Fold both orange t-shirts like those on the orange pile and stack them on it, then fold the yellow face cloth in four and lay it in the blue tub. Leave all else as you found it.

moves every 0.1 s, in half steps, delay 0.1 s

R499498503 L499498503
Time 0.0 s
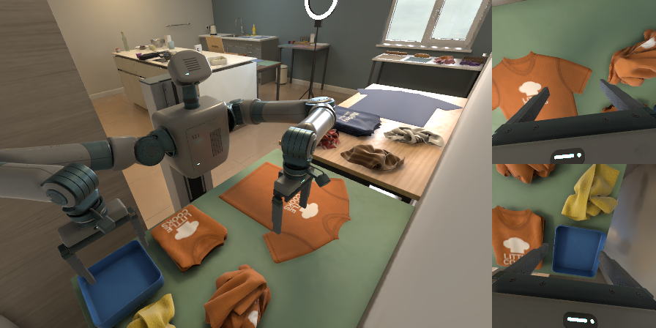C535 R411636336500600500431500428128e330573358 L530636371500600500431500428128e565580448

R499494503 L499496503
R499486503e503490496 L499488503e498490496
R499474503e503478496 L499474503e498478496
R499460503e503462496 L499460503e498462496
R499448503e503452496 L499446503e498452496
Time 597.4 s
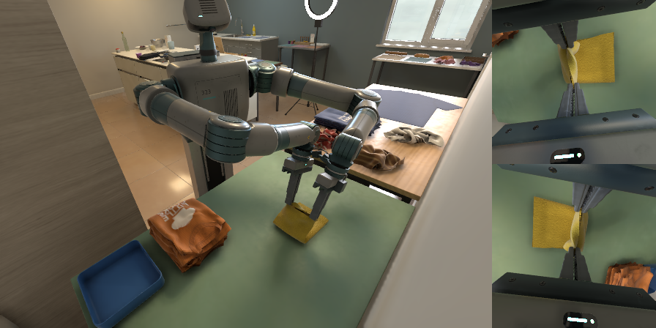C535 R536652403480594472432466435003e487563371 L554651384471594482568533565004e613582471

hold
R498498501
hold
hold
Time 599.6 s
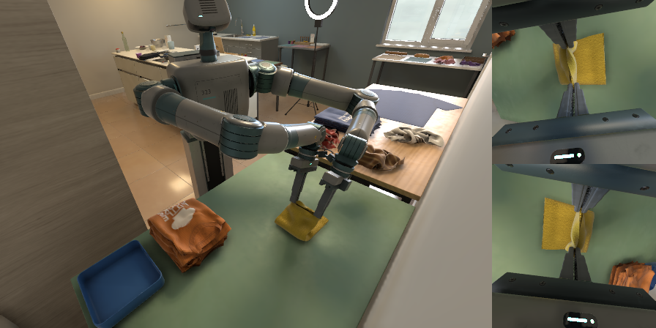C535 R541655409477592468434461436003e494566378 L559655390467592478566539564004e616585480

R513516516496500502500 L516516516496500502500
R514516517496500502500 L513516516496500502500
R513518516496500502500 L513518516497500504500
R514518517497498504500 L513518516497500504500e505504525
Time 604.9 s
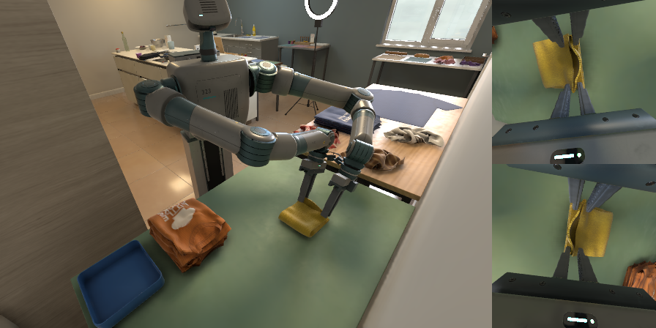C535 R552665420474591466433458438018e503583394 L570665400465591477567542562018e619588495

R511484512510500490500 L512484514509500488500
R510482510510500490500 L509482513509500488500
R508480510511500487505 L508478510511500487505
R505478509511500487500 L505478509512500489500
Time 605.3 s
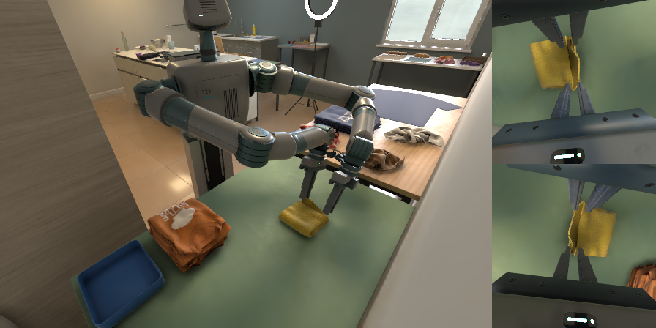C535 R555663422479593471432465436018e502582392 L572663402470594481569534564018e619586494

R503476505511500487500 L503476505512500489500
R499476503510500490500 L501476502510500490500
R499476503510500490500 L499476503510500490500
R498476501509500491500 L498474501510500490500
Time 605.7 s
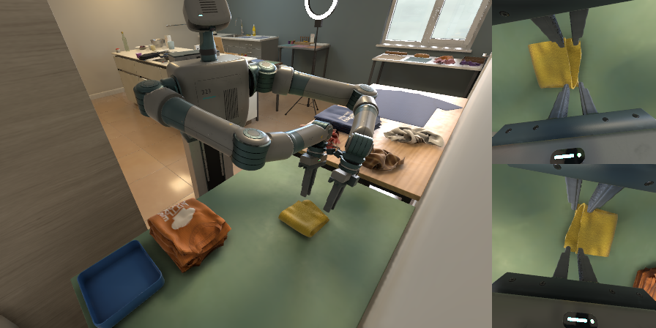C535 R555660423486596477429474434024e499581388 L573660402476596487571526566023e619583490

R498476501509500491500 L496474502510500490500
R498478501507500492500 L498476501509500491500
R498482501507500492500 L498480501505500493500
R498486501504500495500
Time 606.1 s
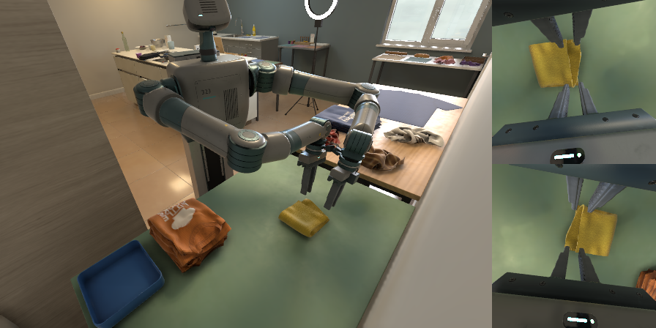C535 R555656423490598481428480433023e496579383 L573656403481598492572519567023e619580486

hold
hold
hold
R497498499500500500512 L506492506502496499516
R497496499 L516484512502492499500
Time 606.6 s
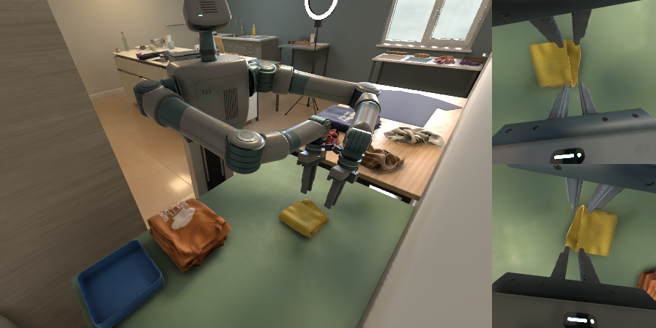C535 R556655423492598483428482433023e495579382 L573655403482598493572518567023e619580485

R496494497501502502500 L529474520504484498500
R498492496 L540468526504478498500
R498492496502502504500 L544464530503476496500
R499494494 L543462533503474496500
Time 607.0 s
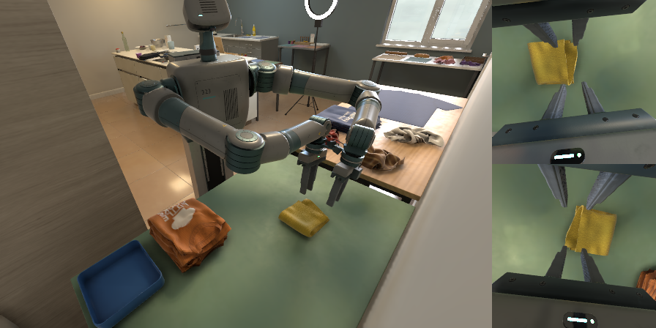C535 R556655423491598483428482433035e495579382 L577652405484598493567516572039e620578488

R499494494502502504500 L542462534504474495500e511472540
R499496494501502502520 L540462535505474497530
R501496493501502502500 L537466534505474497500
R501496493501502502500 L535466535504472498500
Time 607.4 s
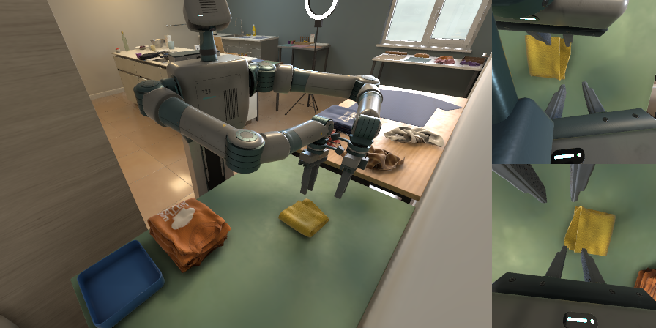C535 R556654422489598484427481434049e495579382 L584647410486599492557514581056e621574495

R501496490 L532468537504470498500
R501498490501500502500 L528466539504466498500
R502498487501500502500 L525466541504464498500
R503500485 L523466542506464499500
